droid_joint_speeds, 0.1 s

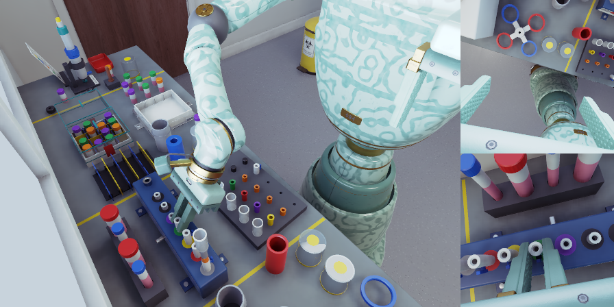R joints 86 12 -98 72 71 -77 99, 644 -52 90, 55 -4 -83, -8 -100 -1, 14. L joints 142 47 -110 99 164 -124 92, 443 257 411, 0 0 -100, 0 -100 0, 110. Torso joints 321. Base. Camera 768 296 657, -41 -55 -73, -77 64 -4

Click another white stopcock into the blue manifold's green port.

[-0.08, -0.06, -0.01, -0.15, -0.07, 0.11, -0.08, 1.00, -0.03, -0.04, 0.00, -0.07, -0.01, 0.00, -0.03, 0.00, -0.002, 0.000, 0.000, 0.00]
